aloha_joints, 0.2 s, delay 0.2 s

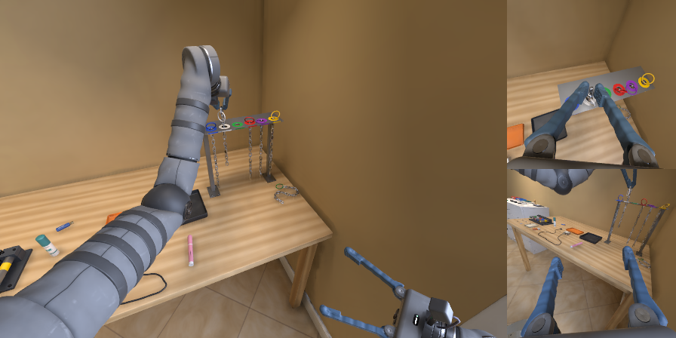R joints -21 38 0 133 112 -50 113, 381 -121 219, 45 88 -12, 86 -39 33, 124. L joints 67 4 -4 73 143 110 -27, 815 278 442, 76 12 -64, 15 -99 0, 12. Camera 106 17 702, 79 16 -59, 20 -98 0
[1.178, 0.069, -0.076, 1.277, 2.490, 1.928, -0.474, 0.09, -0.374, 0.659, 0.003, 2.326, 1.954, -0.868, 1.978, 1.00]

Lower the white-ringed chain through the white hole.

[1.105, 0.035, -0.032, 1.244, 2.508, 1.794, -0.430, 0.01, -0.374, 0.659, 0.003, 2.326, 1.954, -0.868, 1.978, 1.00]
